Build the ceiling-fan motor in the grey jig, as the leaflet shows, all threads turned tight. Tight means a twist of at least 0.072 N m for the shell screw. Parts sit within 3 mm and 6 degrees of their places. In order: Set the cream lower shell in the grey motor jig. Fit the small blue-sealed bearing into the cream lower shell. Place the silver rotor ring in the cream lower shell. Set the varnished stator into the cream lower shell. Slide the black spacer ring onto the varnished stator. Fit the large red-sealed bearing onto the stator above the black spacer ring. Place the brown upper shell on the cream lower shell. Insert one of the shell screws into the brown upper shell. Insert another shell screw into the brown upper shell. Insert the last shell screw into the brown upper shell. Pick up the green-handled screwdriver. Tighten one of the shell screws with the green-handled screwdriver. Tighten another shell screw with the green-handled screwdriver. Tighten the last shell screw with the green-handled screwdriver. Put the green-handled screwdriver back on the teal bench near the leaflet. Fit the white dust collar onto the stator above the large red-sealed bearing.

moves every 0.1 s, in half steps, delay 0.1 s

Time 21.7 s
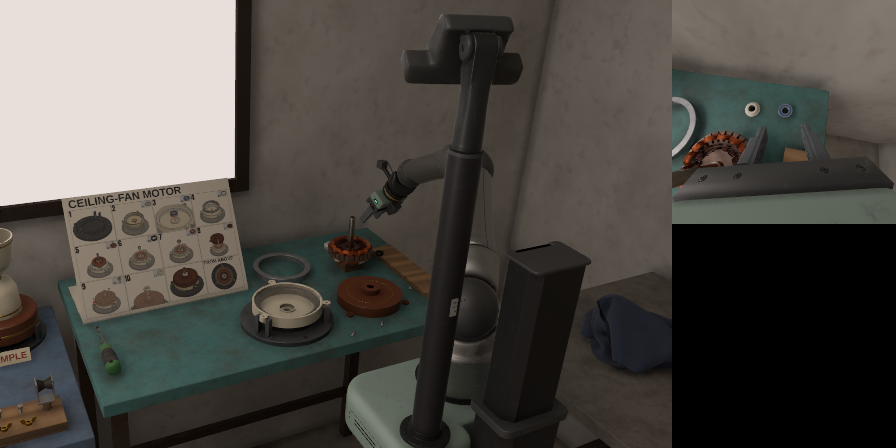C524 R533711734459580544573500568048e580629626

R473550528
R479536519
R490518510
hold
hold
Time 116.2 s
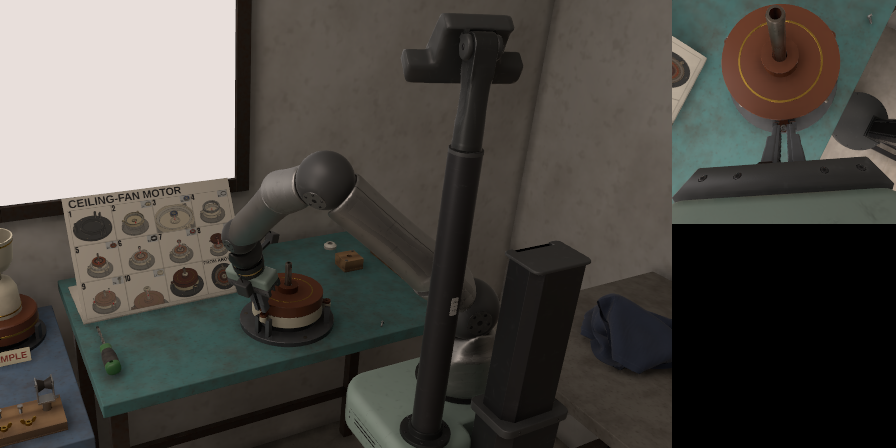C524 R467715606519593531586499450008e497604530

R500510500
R500512500
R500512500
R500512500
R500508500
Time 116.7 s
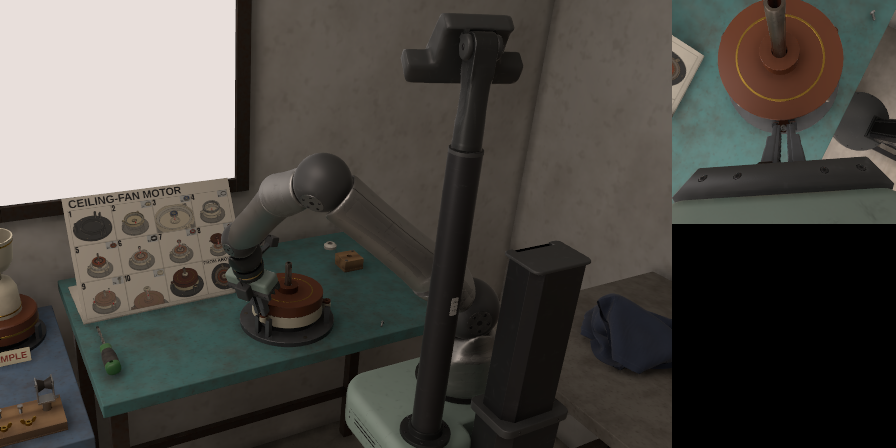C524 R467717606520593531586498450008e496606530

R500504500
hold
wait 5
R500500500500500500510
R500500500501498502507
hold
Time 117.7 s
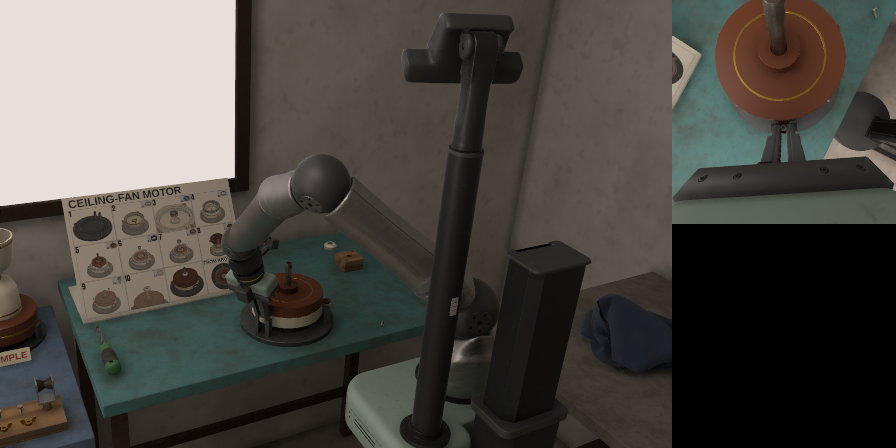C524 R467718606519593531587499450008e496606531

R500500500500500500500
hold
hold
hold
hold
R500478500
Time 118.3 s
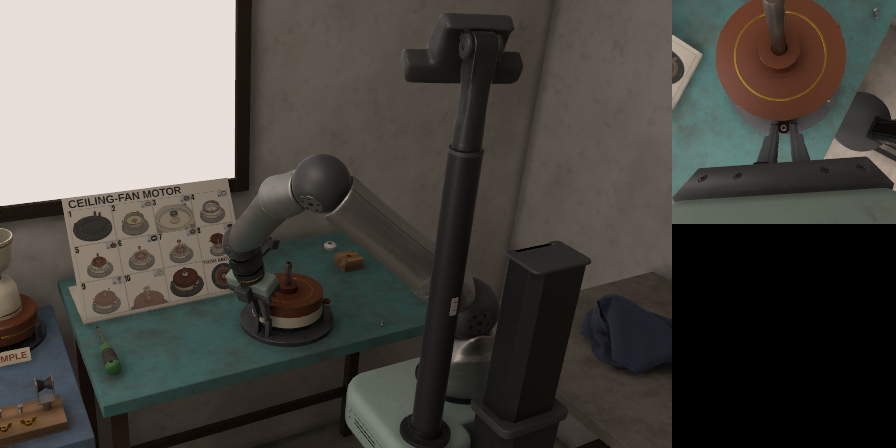C524 R467718606519593531587499450015e496606530

R504456502
R516440506492498503500
R534438513482498505500
R564454529468496510500
R587480537455494512503
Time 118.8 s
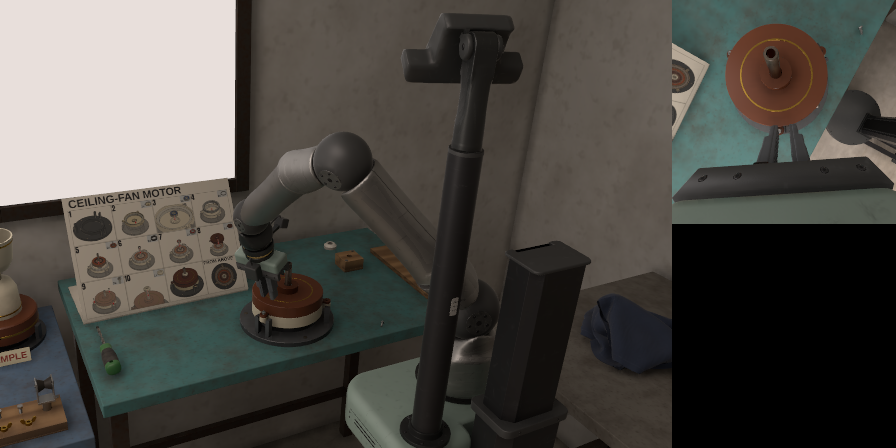C524 R472705608516596523587497452015e504597534

R598494544450492515500
R601502544449492518500
R601510544449492518500e537506613
R600518545449492518500e521526614
R598526544450492520500e517542622
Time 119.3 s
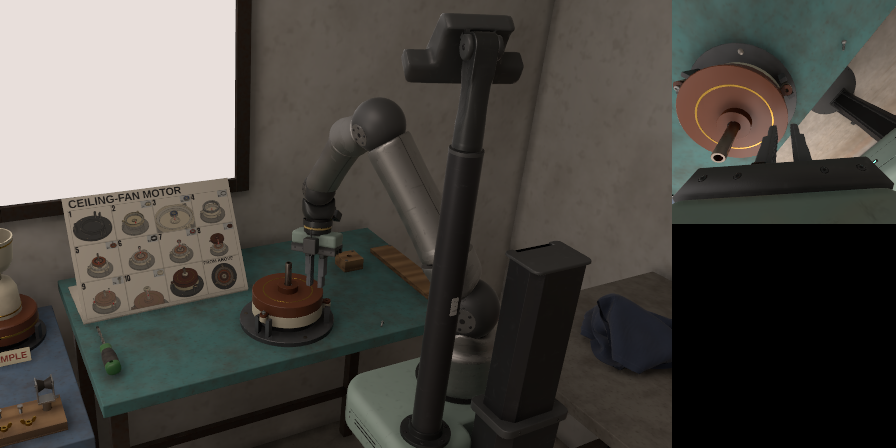C524 R499706620500597477592490461018e520589565

R598534544452494521500
R596542543453494520500
R593546543455494519500
R589548541458494520500
R587548537460496520500
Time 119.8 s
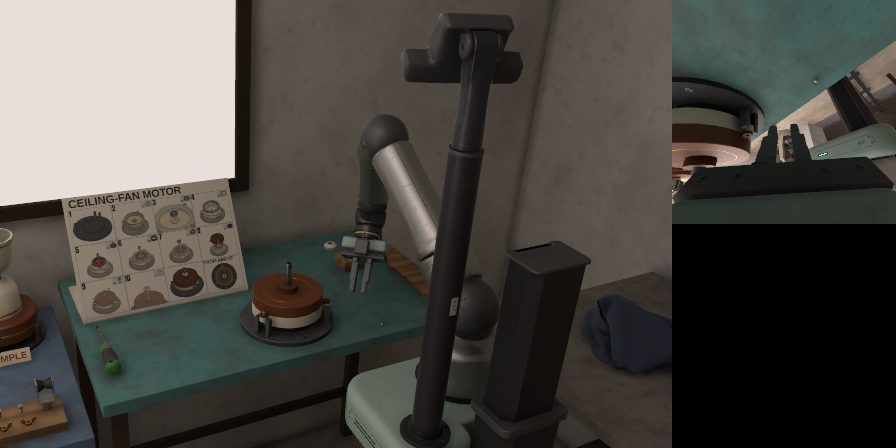C524 R525716631486576437595494471018e527606600

R576544532465498517500
R560536527471498515503
R537528511482498510500
R520522498489498505500
R507510493
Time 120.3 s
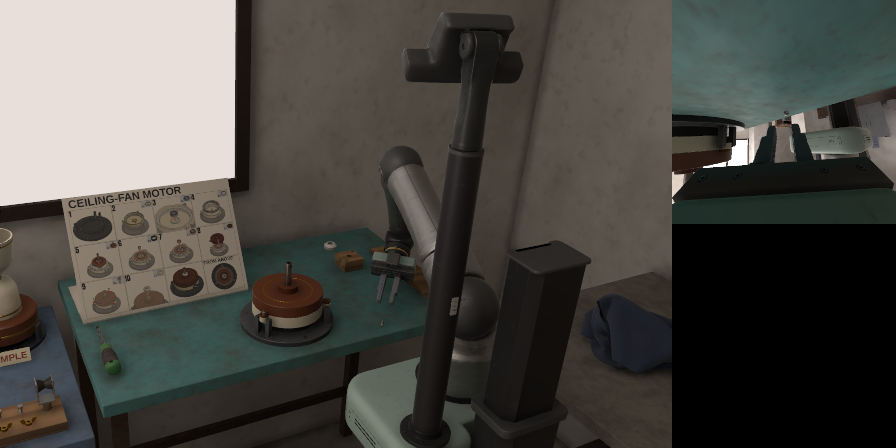C524 R541726638478554419597500474021e540630622

hold
hold
hold
hold
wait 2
R498510490500502500500e492504498
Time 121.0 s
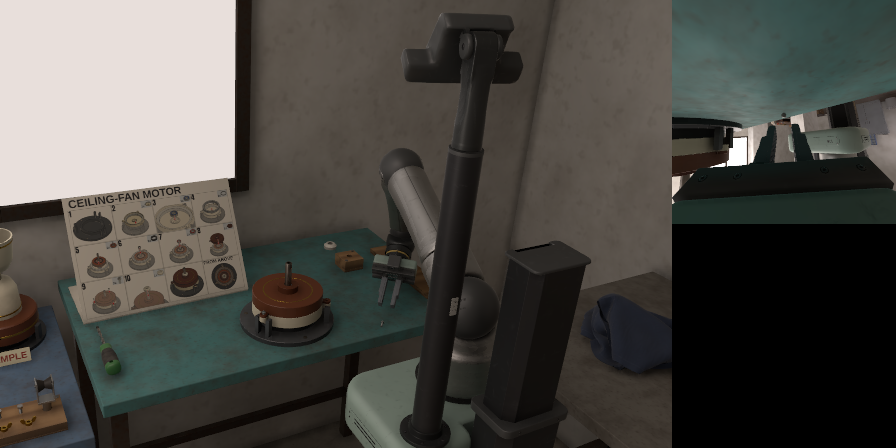C524 R542727637478553418597500474021e540631623

R495520479500504500500
R493522473
R495520472500502500500
R495518475
R495514482
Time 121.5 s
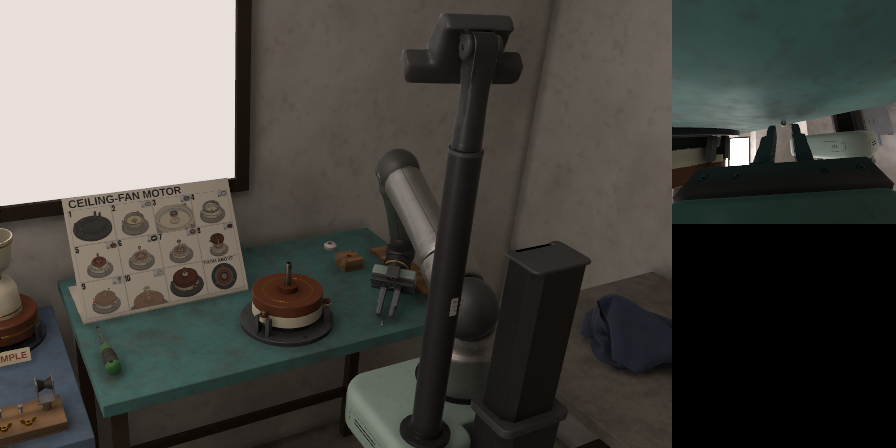C524 R540732631476553419596500472021e539632622

R495508486
R498506490
hold
hold
R499504496500500500479
hold
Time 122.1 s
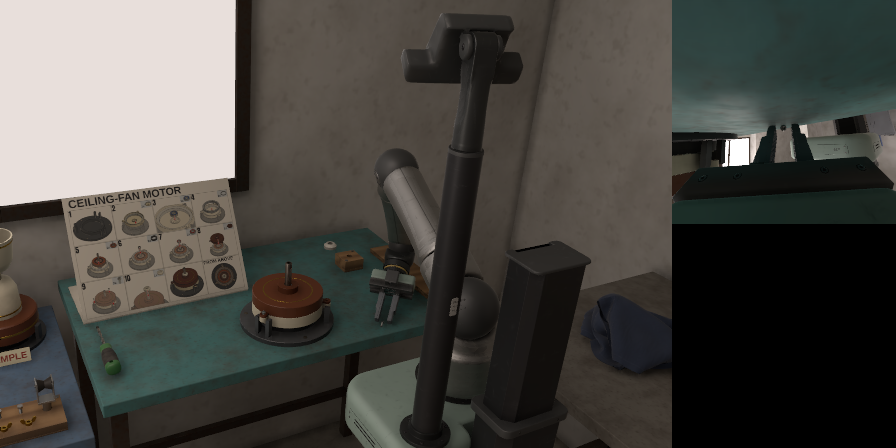C524 R540733629477553419596500472021e538631622

hold
hold
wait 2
R495484496502498503500
R489464495510494510500
R476448497528482529500
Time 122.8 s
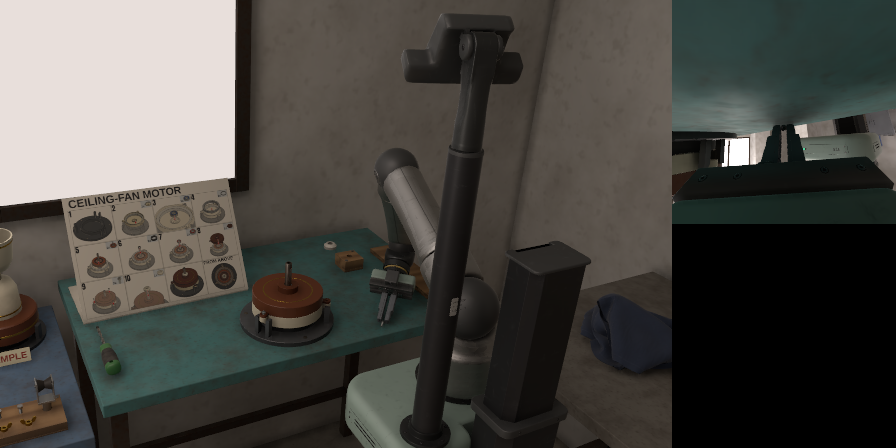C524 R539732628477554419596501473008e538630621

R460444499546468549500
R449440497559458557500e516388425
R446440496563452556500
R446448496565446552500
R448460499566444546500
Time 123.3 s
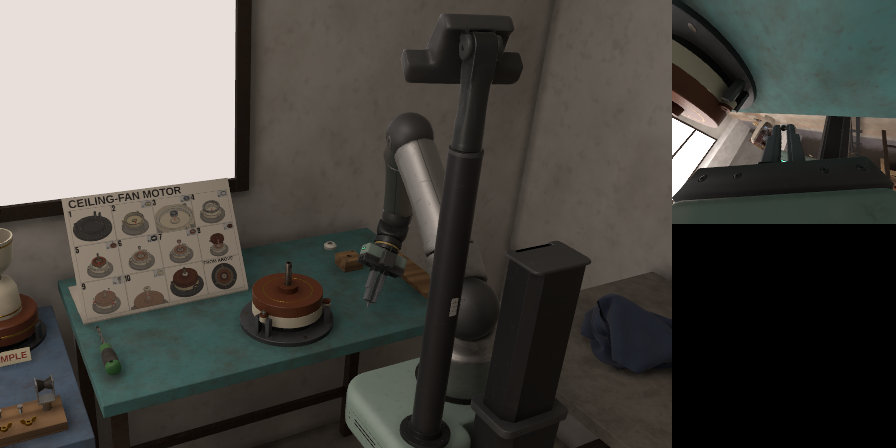C524 R528717627472574439588545514008e542604605

R448474499567440541500
R448486499567436536500
R448498499568434531500
R450504498568434524500
R456506499565436516500
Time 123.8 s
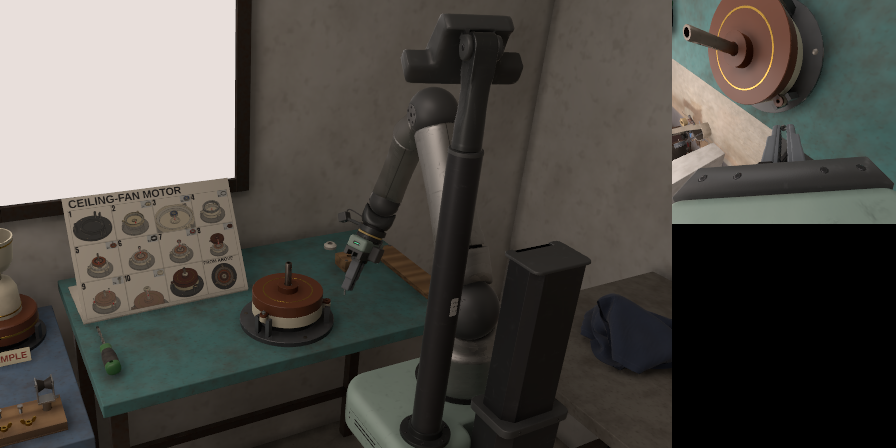C524 R514711627465590475540538583008e549587586

R461506500557444512500
R473512499541460506500
R486518500523478501500
R493514500510492500500
R498506501503498501500
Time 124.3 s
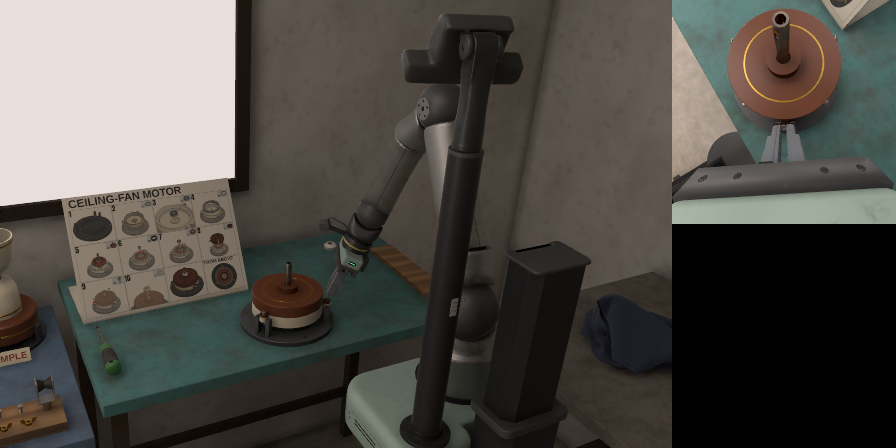C524 R505714626463593500496498600008e552584582

hold
R500500500
hold
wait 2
R500502500
R501506502
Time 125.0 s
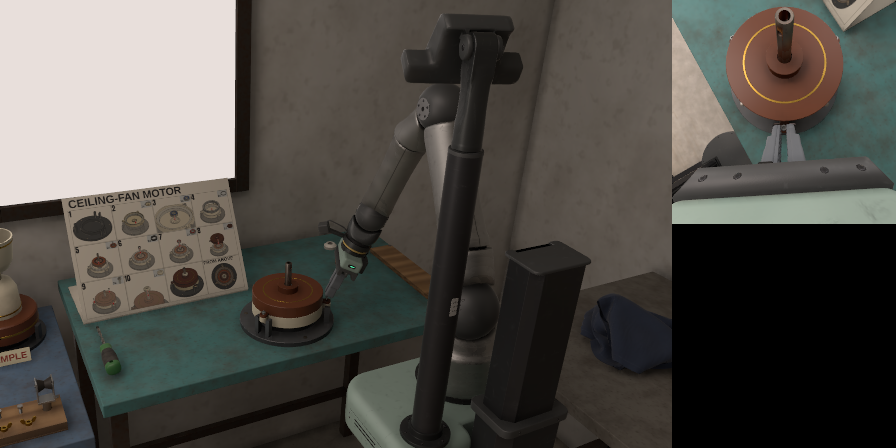C524 R505714626463593501495497600008e552584583

R501510502500498500500
R500512500
R499512498
R500510500
R500508500
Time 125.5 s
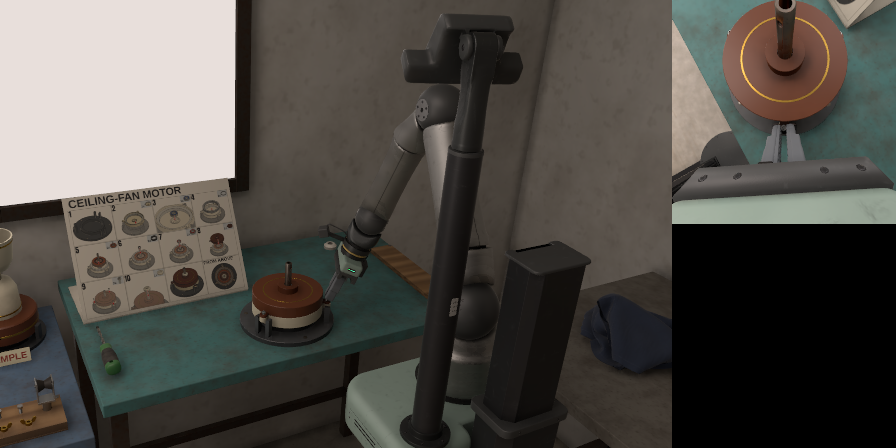C524 R505717626463593501495497600008e552586585

hold
hold
R500500500
hold
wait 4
R500500500500500500510
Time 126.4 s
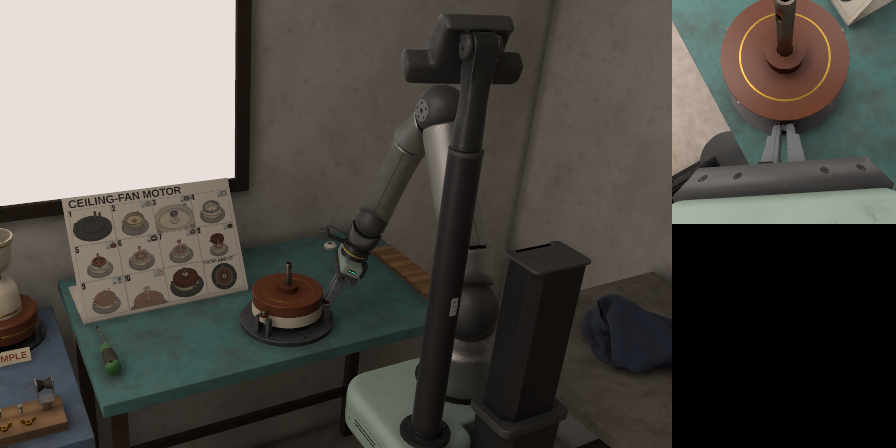C524 R505718626463593501495497600008e552586586

R500500500501500502507
hold
R500500500
hold
hold
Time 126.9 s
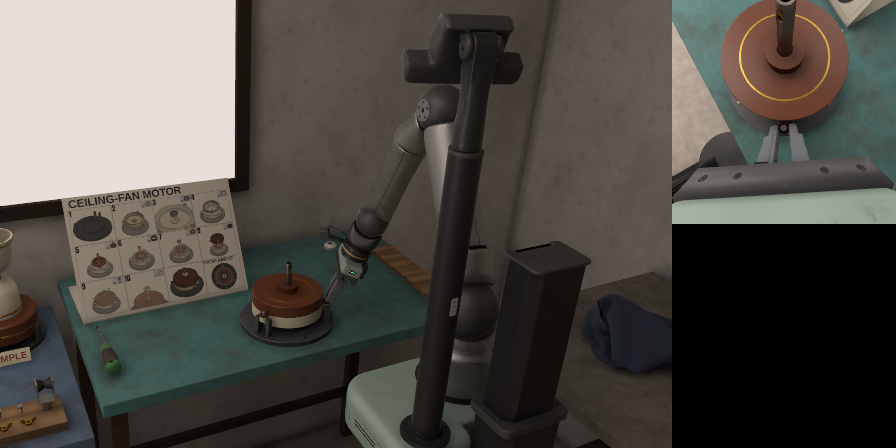C524 R505718626462593501495496600015e553586586

R500478500
R496454498499498498500
R482438488502492496503
R465436478507484493506
R439452462511470488500
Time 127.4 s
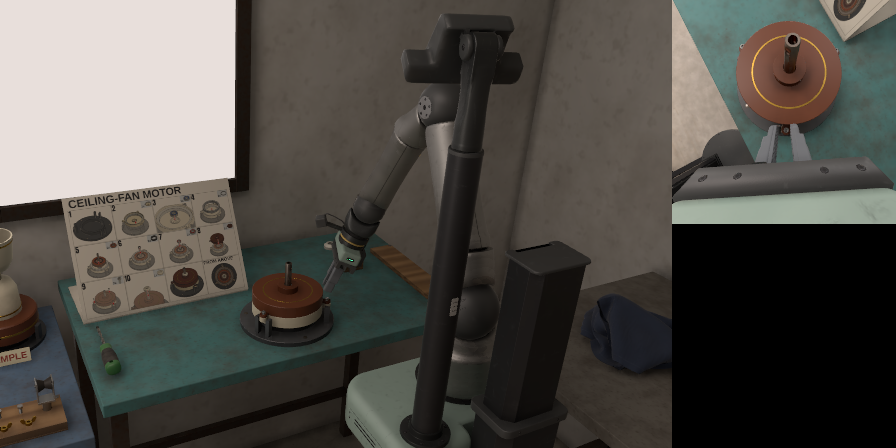C524 R502708625464593501490495599021e552582578

R416474446512458482505
R403490438512452479500
R401496435512448479504
R401498435514448481500
R401500437513448484505
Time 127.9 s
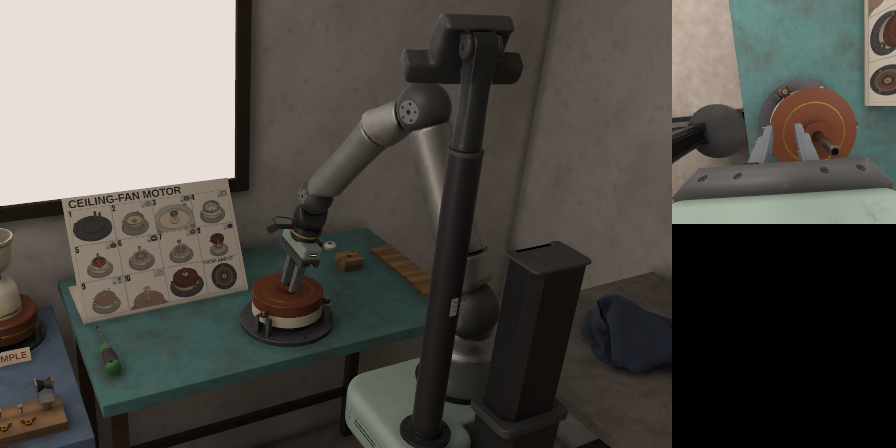C524 R479702609481598500449490585030e541581567

R401504437515448487500
R399508439519450489504
R397510440526450492500e430524459
R397514443531450496504
R398520444536450499500
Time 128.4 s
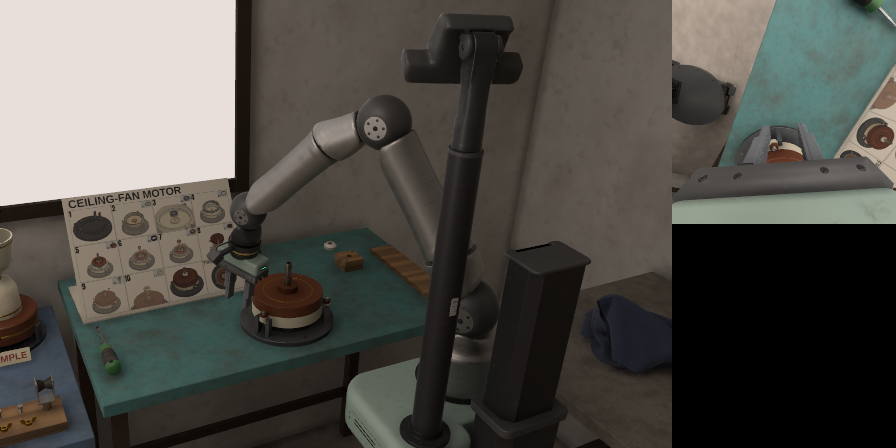C524 R451704593490599513414485548043e523587560

R397524447542452500504
R396528448550454502500
R394530449558456503505
R395530451563458503500e427580349
R397528450566460500503
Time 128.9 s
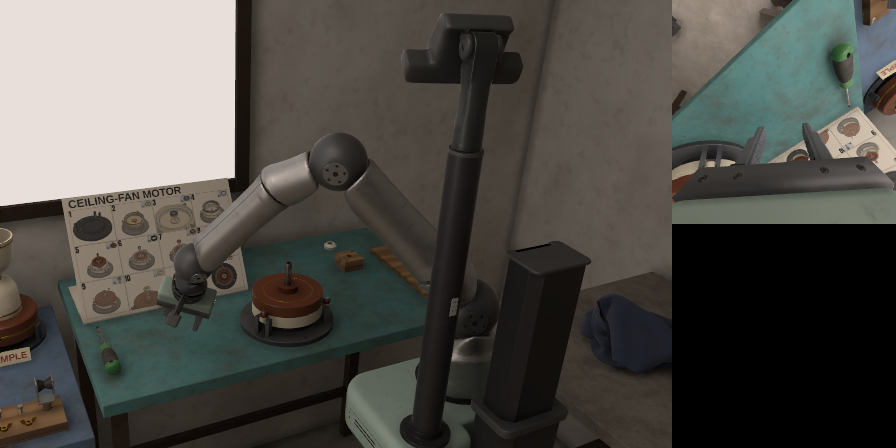C524 R422711578477584548403475497052e503599538

R400526450567464498500
R406524453565468496503
R419520461557476495500
R437518468545484495500
R458520488531490496500
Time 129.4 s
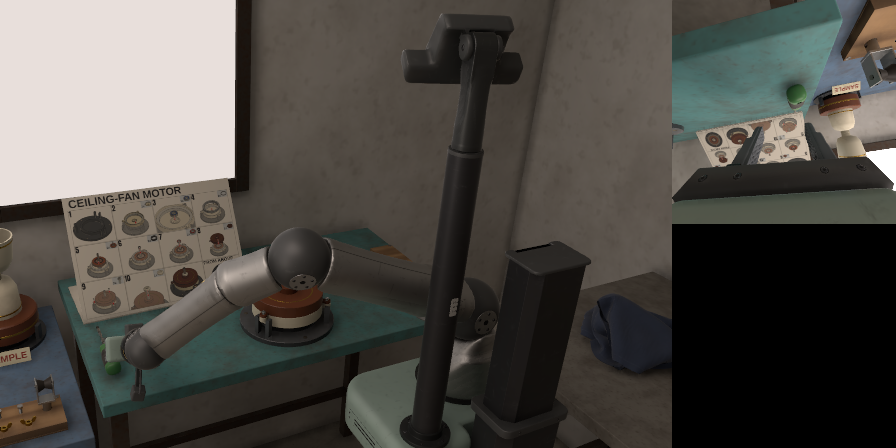C524 R397718565461549578409493459058e489628504

R474522498518494497500
R489514505507498500500
R498504504503500501500
hold
R500500500
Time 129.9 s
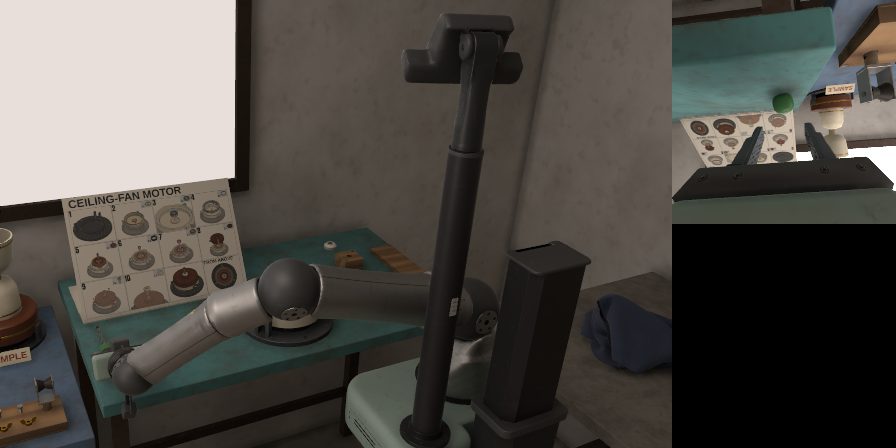C524 R392721564459540582411500455058e485641501

hold
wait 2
R496514508
R493526515
R491534518
R491536518
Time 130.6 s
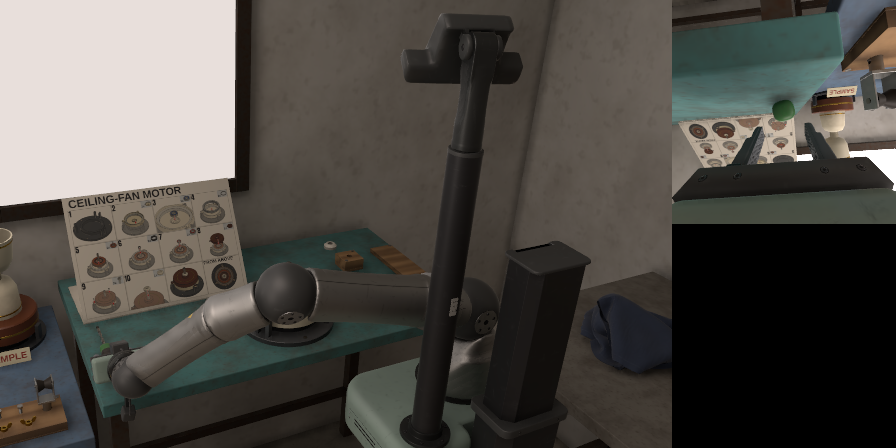C524 R391725566459540582411500455058e484643502

R491534518
R491528516
R494520512
R496512508
R498506504
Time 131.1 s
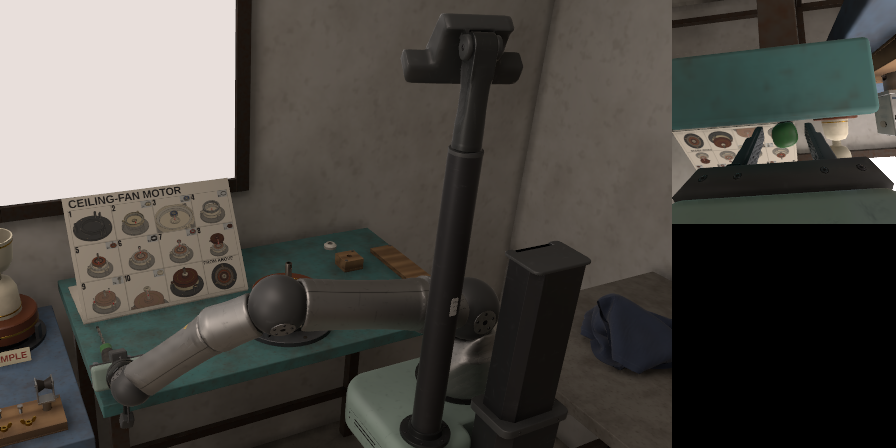C524 R389732571459540582411500455058e481651505

hold
hold
R500498500500500500460
R500498500500500500460
R500500500500500500460
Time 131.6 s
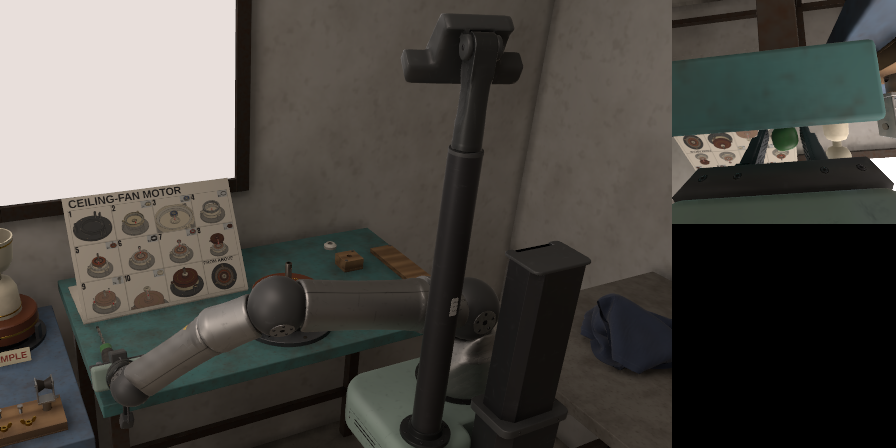C524 R389733571459540582411500455033e480652505

R500500500500500500490
R500500500500500500490
R500500500500500500490
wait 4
R508500487
R513498474
R518498463
R520500462
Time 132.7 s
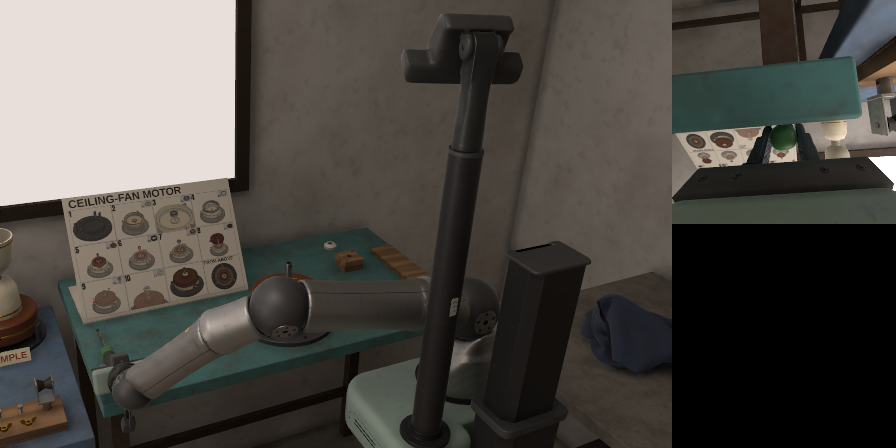C524 R391732567459540582411500455033e481651503

R518500466
R513502474
R507502485
R503500493500500500516
hold
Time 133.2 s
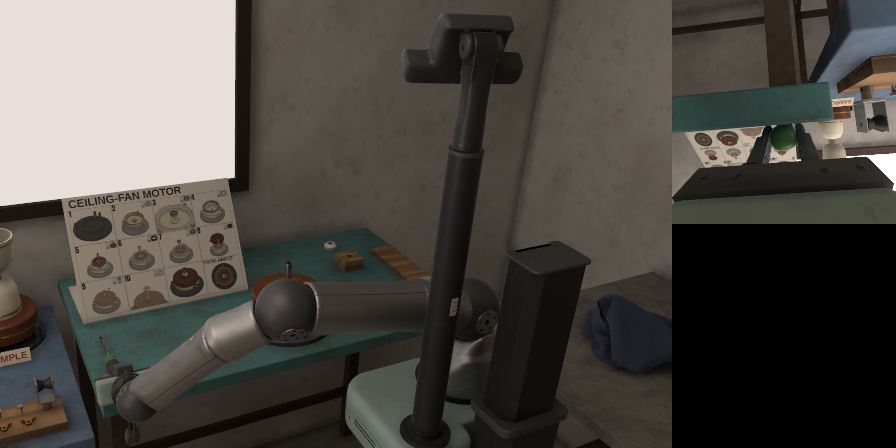C524 R394733560459540582411500455033e484649498

R500500500
hold
hold
hold
R499500503515500507500
R499496506530500516500
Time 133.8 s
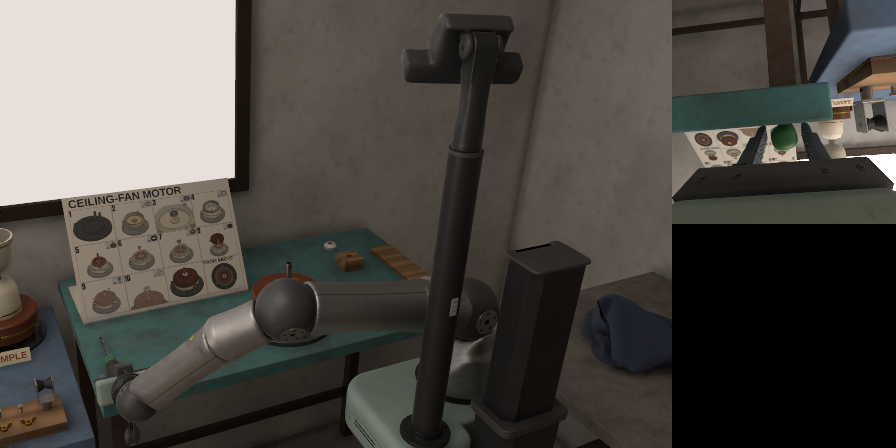C524 R394733560459540582411500455049e484649498

R496496505538498520500
R496494505538498520500
R496500505526498513500
R496502505515500507460
R498500504505500504460
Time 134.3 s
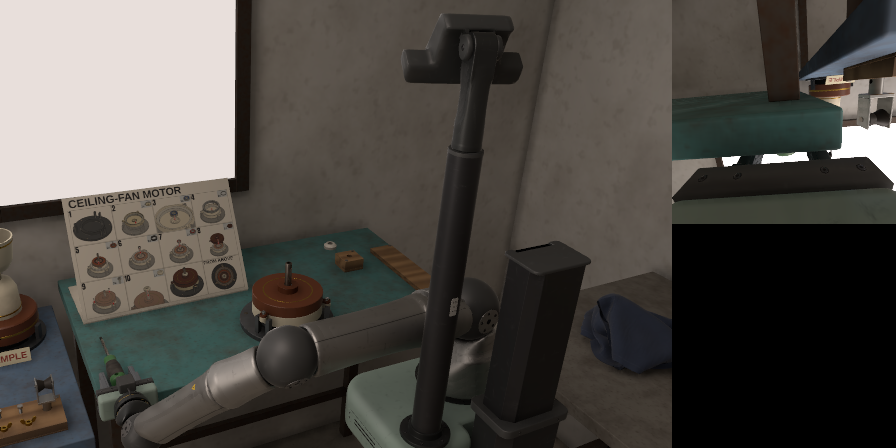C524 R393732562454508588411500454049e486667491

R499502503501500502467
hold
hold
hold
R501478502499500498500e506484488
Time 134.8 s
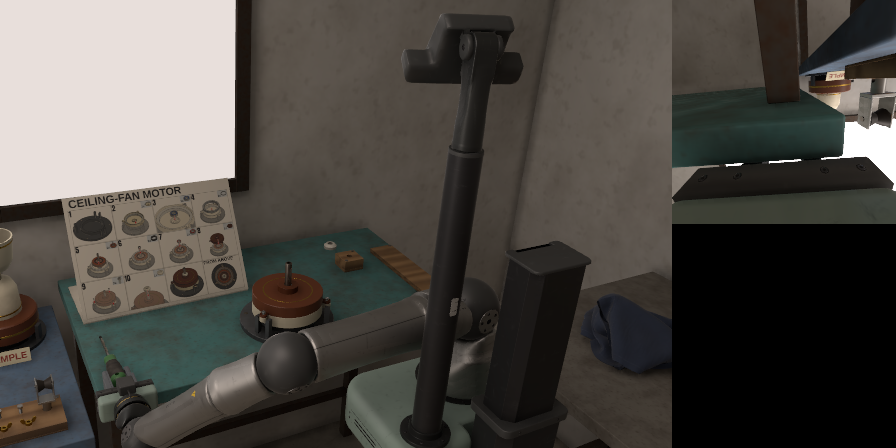C524 R393732562454505589411500454033e486670491

R502452503e510460486
R508428504497500499500e514432485
R516418513492500498500e519414485
R533414523486502497500e527396486
R550416533481502496500e533382494
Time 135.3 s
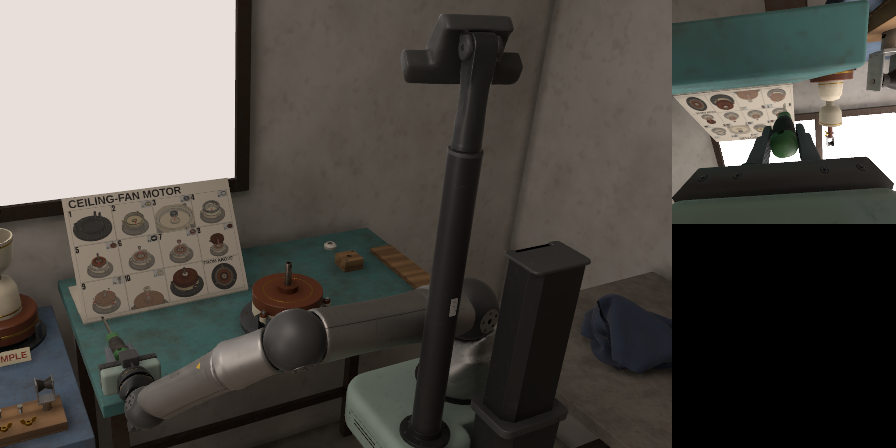C524 R396716564454510588411499454033e489656487

R564424543475502495500
R574430546471504493500
R577432548468504493500
R577432548469504494500
R577432548469504494500
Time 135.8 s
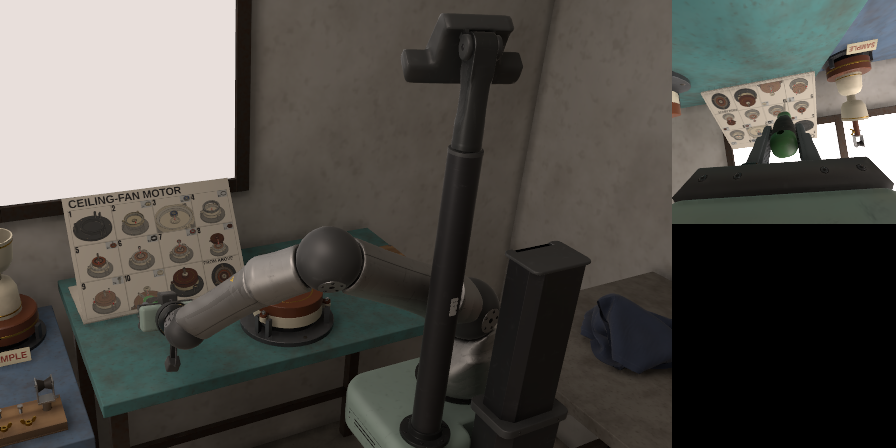C524 R415695576457536583410492457033e500621491

R577434548468504493500
R579434550470506492500
R579436550470506492500
R580438549467506491500
R583438550467508491500
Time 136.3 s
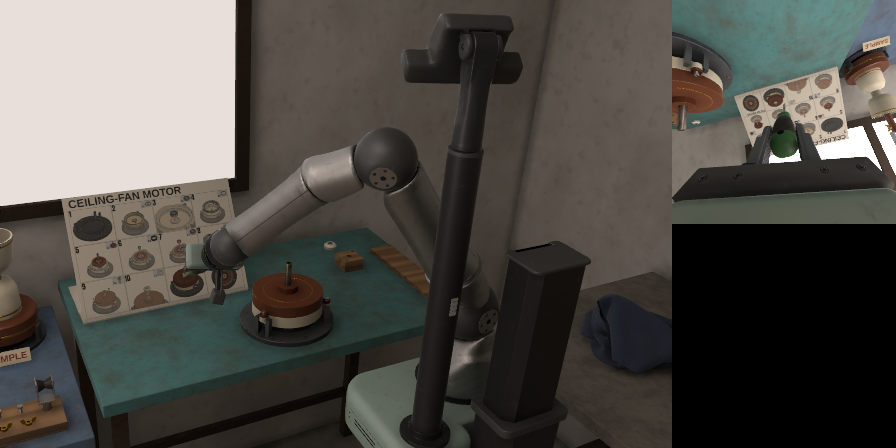C524 R437678589464562570408486464033e520589516

R584440551467508491500
R586444550466508490500
R587446552468508488500
R587448552468510488500
R590450552466510487500
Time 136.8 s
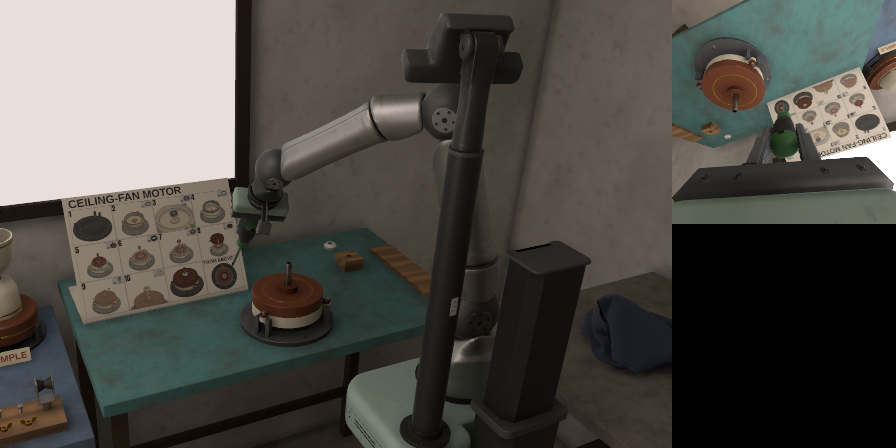C524 R460662603475583549404485476033e548575540

R591452551465510488500
R593454553466510487500
R593456553465510485500
R593458553465512485500
R593464553467512484500
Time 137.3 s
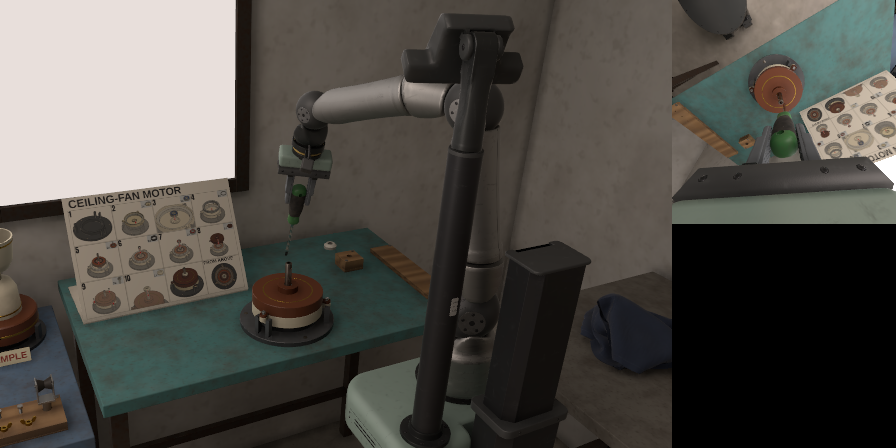C524 R486650617489597520401491489033e558573545

R584494547473510485500e454508518
R568530538476508487500
R539560521486504490500
R520580511
R504588502
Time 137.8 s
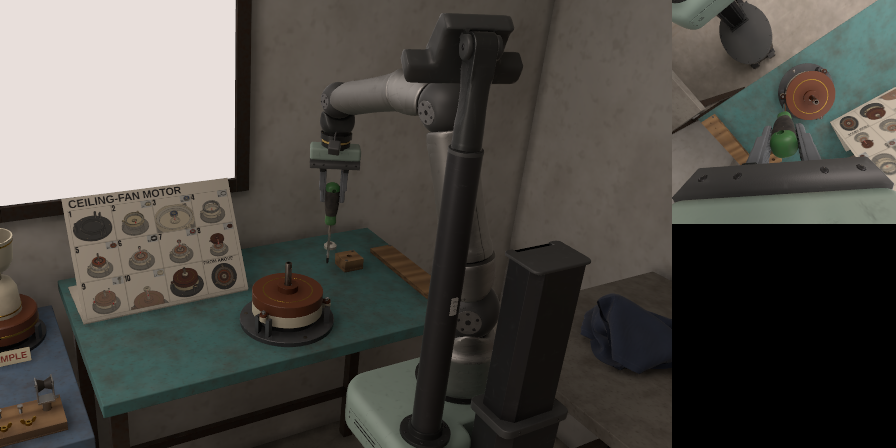C524 R503656626500600500400500497033e548575550

R500584500
R500566500500502500500
R502546499
R500524500
hold
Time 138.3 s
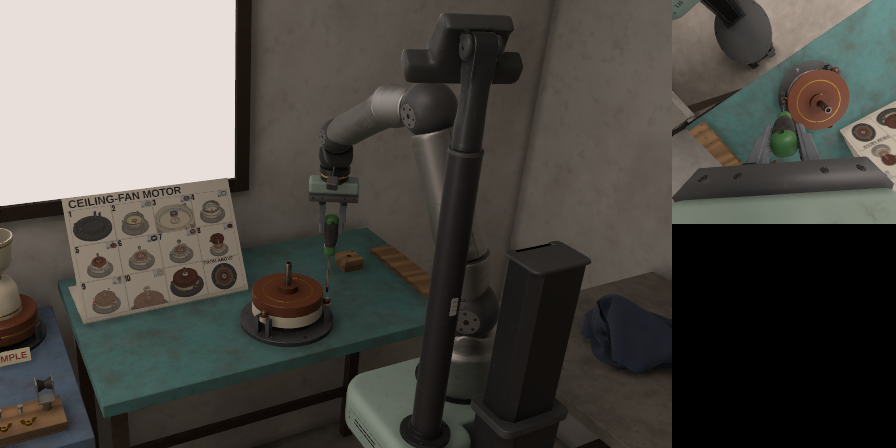C524 R504674626501600500400501498033e541577553

hold
hold
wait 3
R502506496
R504512495500498500500
R504508495
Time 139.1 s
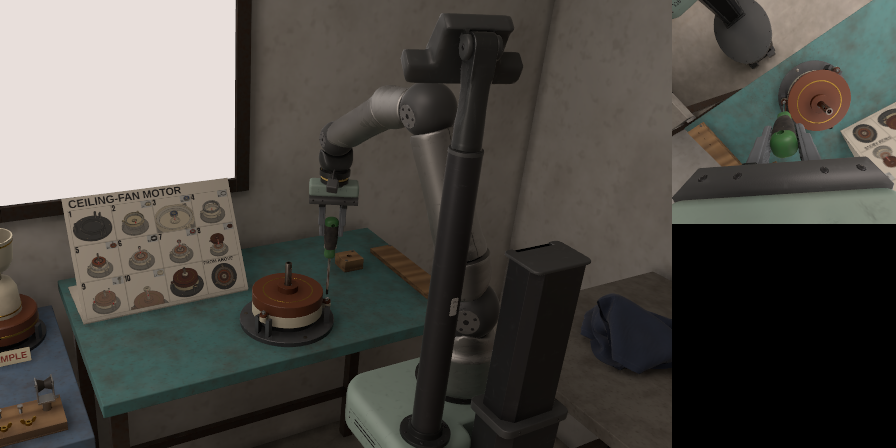C524 R504675626500600500400500498033e541577553

R502504499
R500506500
R500510500
R500510500
R502510499500508500500
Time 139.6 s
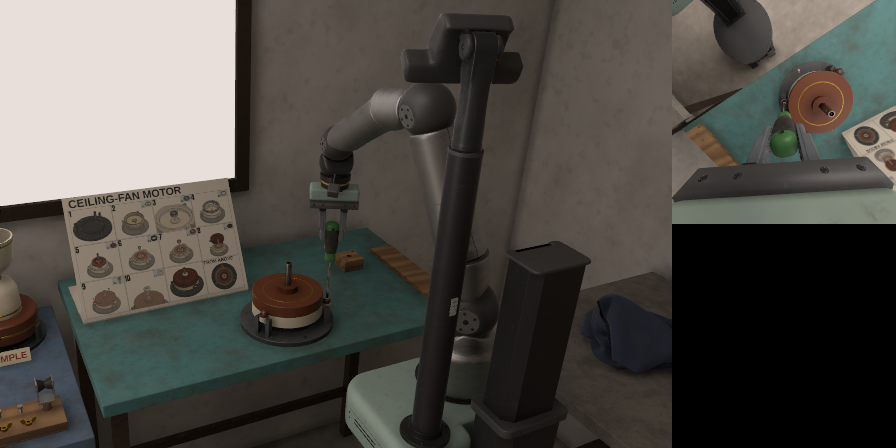C524 R504677626500600500400500497033e540578553

R501510497500550500500e481506494
R497510499499594498500e472508488
R496510498499614498500e468510488
R496510501499620498500e469512487
R499510498500620500500e465514485
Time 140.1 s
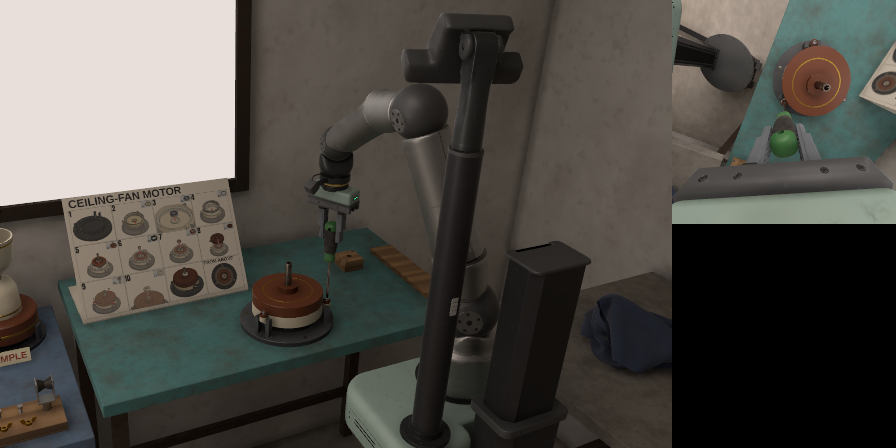C524 R504677626500600500421500562033e536579551

R497510499500620500500e459514482
R498510501500620500500e454516483
R497510502499620498500e450522481
R498510501500620500500e446526479
R501508502500620500500e442530477
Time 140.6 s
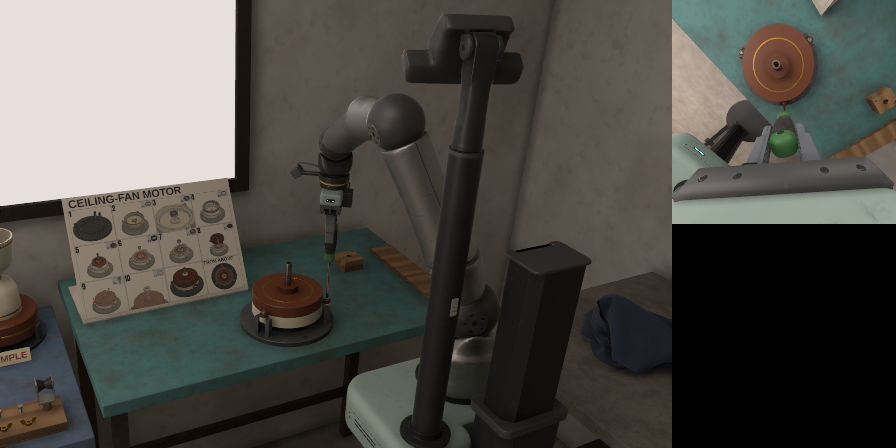C524 R504677626500600500522500598033e526582547

R501508502500620500500e439536479
R499508503499620498500e435540480
R498508501501618497500e433546481
R498508501501618497500e434550482
R502508499502620499500e438554485
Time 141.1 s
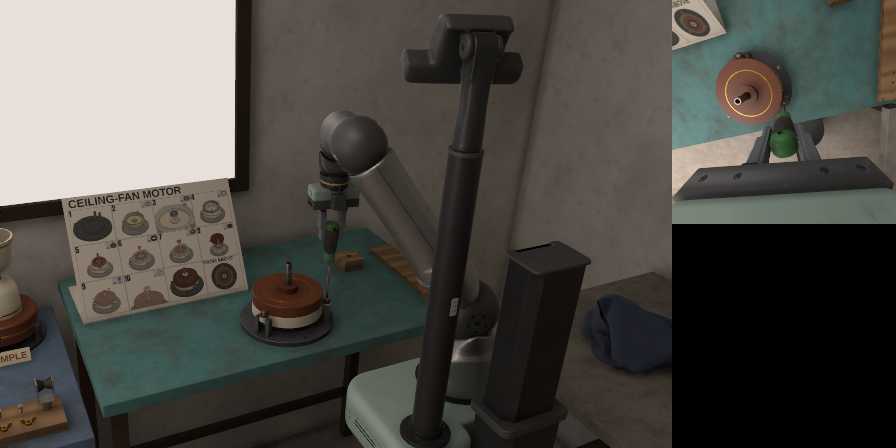C524 R504677627500600499597500523033e511592541

R502508499502620499500e439556486
R501508502501620497500e441558492
R504506502499620498500e445560494
R503506498502620499500
R502506499501620497500e451564495
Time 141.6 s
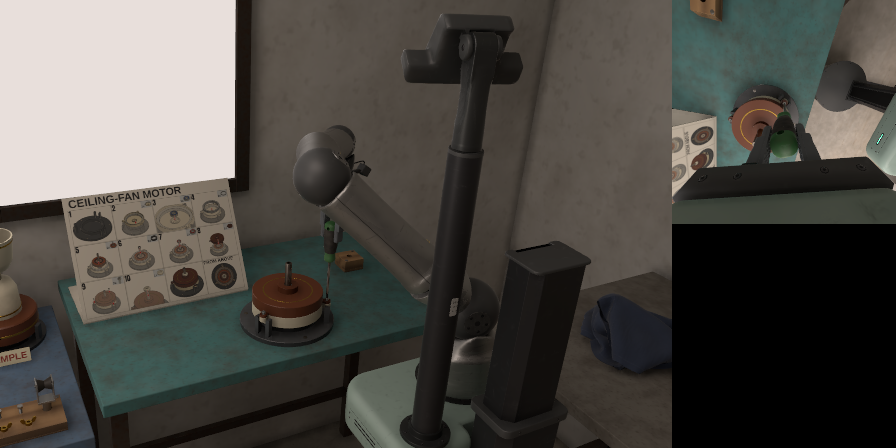C524 R504677627499600499562500422033e496606538

R503506498501618497500
R504506499499610498500e461558503
R501506497501570497500
hold
R499506498501504497500
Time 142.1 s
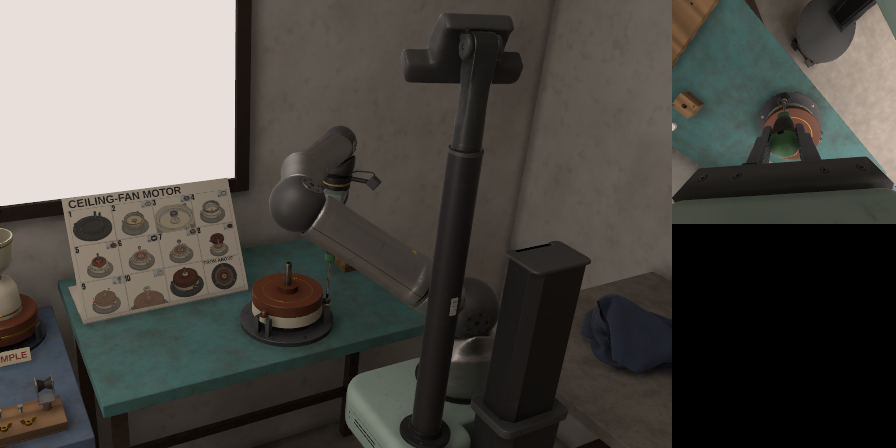C524 R504677627500600500481500402033e486619538

R502506499
hold
R501498502499492498500
R501492502499478498500
R499490503499440498500
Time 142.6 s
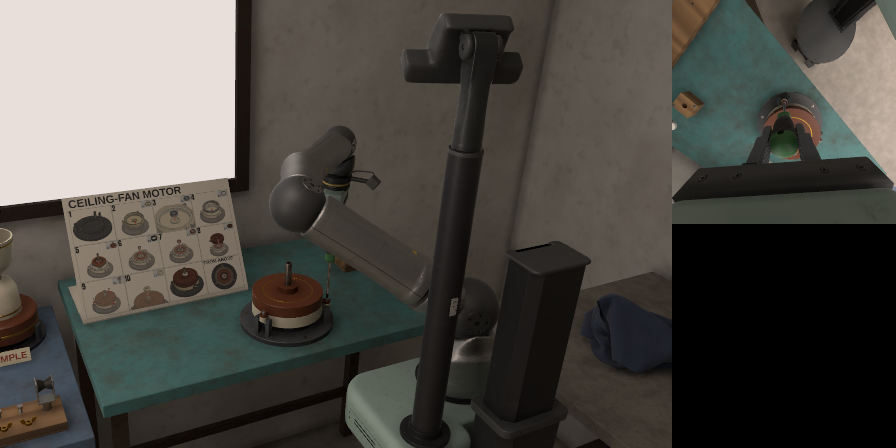C524 R505677627500600500485500401033e486619538

R501494502500404500500e531454496
R498498501500388500500
R496500501500384500500
R496498501500384500500e546444502
R497498499500384500500
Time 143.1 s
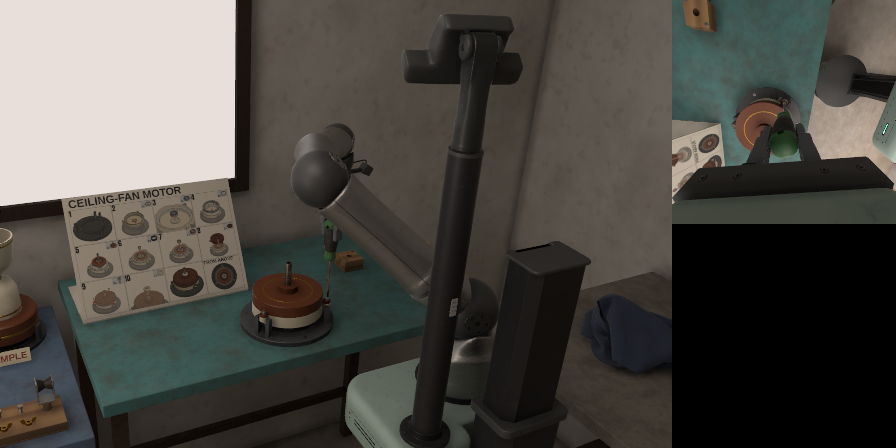C524 R504676627500600500571500430033e495607538

R496500498500384500500e552448508
R500500500498384501500
R500498500498384501500e556454514
R499498498500384500500
R496500498500386500500e557460516
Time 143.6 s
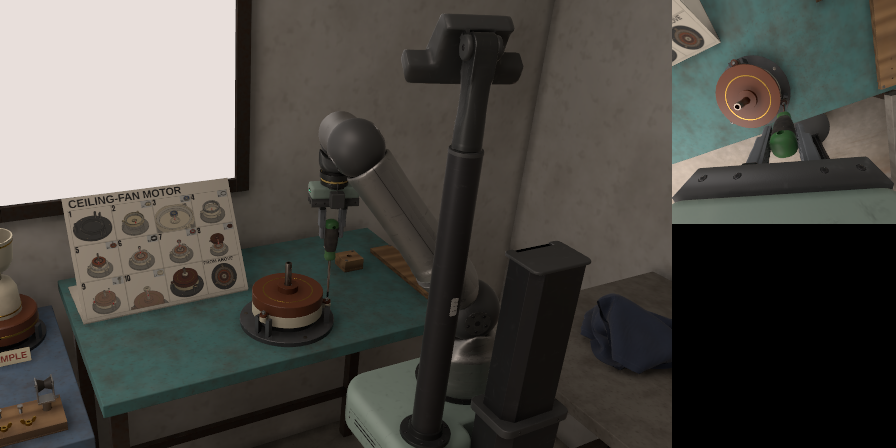C524 R504676627500600500595500532033e510593540

R498500497500386500500
R499500496500384500500e555466520
R501498494500384500500
R502500499498384501500e549478522
R503500501498384501500
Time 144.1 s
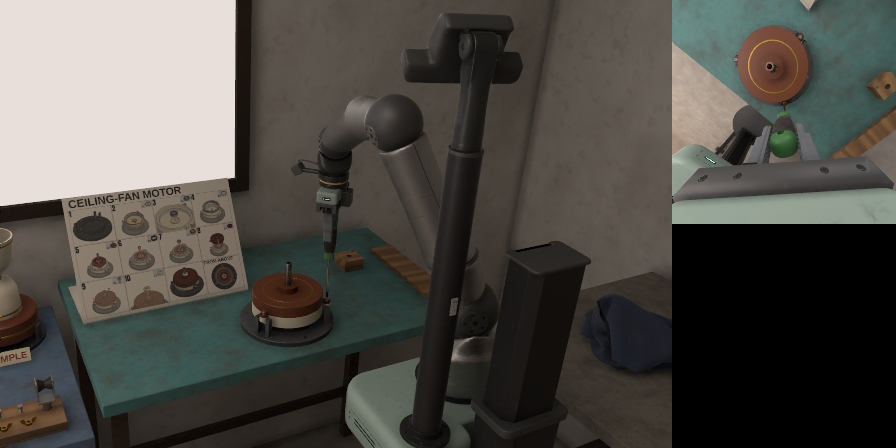C524 R503676626500600500514500599033e525583545

R501500497500386500500e539484517
R501498497500386500500
R502500499500384500500
R503500501500384500500e528492512
R503498501498384501500
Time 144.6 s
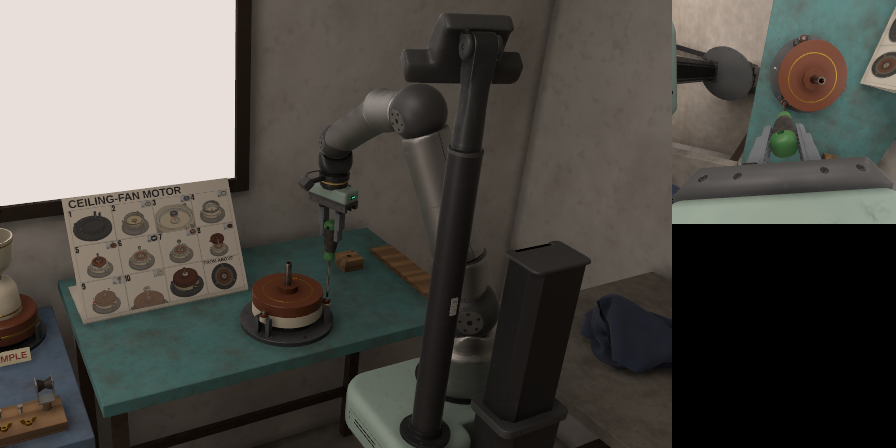C524 R504676626501600500418500557033e536579551

R501500502498392501500
R504508499501434502500e506500505
R503516498501484502500
R499512498500546500500
R497508499499594498500
